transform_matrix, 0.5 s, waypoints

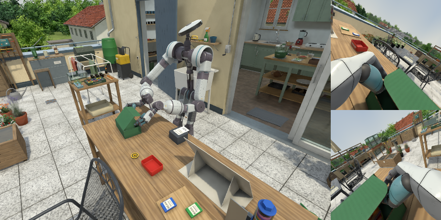R 777 -58 106, 81 26 -52, 31 -95 1, 26, tips 21 32 153, 30 82 154, 6 74 151. L 813 162 114, 72 -47 -52, -55 -83 -1, 0, tips 21 -44 153, 25 -65 155, 9 -56 79. Base. Camera 1426 1260 934, -57 -66 -49, -75 66 -2
right matrix: 0.496 0.315 0.809 0.777 0.171 -0.949 0.265 -0.058 0.851 0.007 -0.524 0.106; gripper: 0.026; thumb: 0.021 0.032 0.153; index: 0.030 0.082 0.154; middle: 0.006 0.074 0.151
left matrix: 0.424 -0.553 0.718 0.813 -0.294 -0.833 -0.468 0.162 0.857 -0.012 -0.516 0.114; gripper: 0.000; thumb: 0.021 -0.044 0.153; index: 0.025 -0.065 0.155; middle: 0.009 -0.056 0.079
base: 0.000 0.000 0.000

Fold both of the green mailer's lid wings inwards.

right matrix: 0.496 0.315 0.809 0.778 0.170 -0.949 0.265 -0.060 0.851 0.006 -0.524 0.102; gripper: 0.070; thumb: 0.021 0.011 0.153; index: 0.030 0.102 0.155; middle: 0.006 0.103 0.154
left matrix: 0.425 -0.558 0.713 0.814 -0.297 -0.830 -0.472 0.161 0.855 -0.011 -0.518 0.113; thumb: 0.022 -0.054 0.150; index: 0.026 -0.055 0.152
base: 0.000 0.000 -0.001
